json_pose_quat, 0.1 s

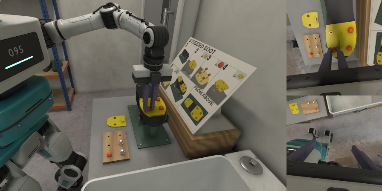R 235 -229 446, 0 0 -100, 0 -100 0, 128. L 536 92 179, -1 0 -100, 93 37 -1, 17. Base. Camera 549 -387 536, -7 84 -54, 99 12 6
{"right": {"position": [0.235, -0.229, 0.446], "rotation": [0.000, -1.000, 0.000, 0.000], "gripper": 0.128}, "left": {"position": [0.536, 0.092, 0.179], "rotation": [0.001, -0.563, -0.826, 0.003], "gripper": 0.017}, "base": [0.000, 0.000, 0.000]}

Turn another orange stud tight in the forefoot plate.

{"right": {"position": [0.236, -0.229, 0.447]}, "left": {"position": [0.536, 0.091, 0.178], "rotation": [-0.003, -0.740, -0.672, 0.002], "gripper": 0.000}}
